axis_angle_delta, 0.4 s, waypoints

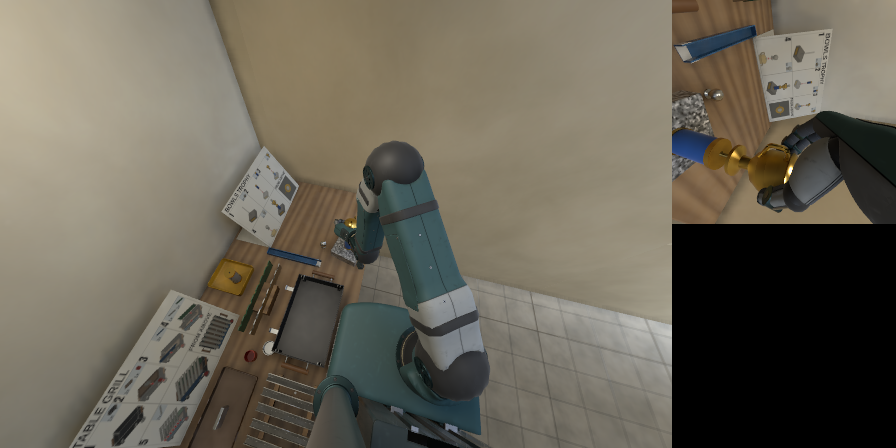R 475 258 239, 74 -14 -66, 18 98 -1, 47, tips 16 12 125, 21 74 125, 4 75 125. Camera 7 191 1026, 51 13 -85, 26 -97 0

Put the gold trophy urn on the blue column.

position: 0.0 0.0 -2.6; rotation: -0.44 -0.76 -0.48 0.1; gripper: 3.3; thumb: 0.2 3.4 -0.7; index: -0.1 -2.3 -0.6; middle: 0.1 -1.2 -0.4
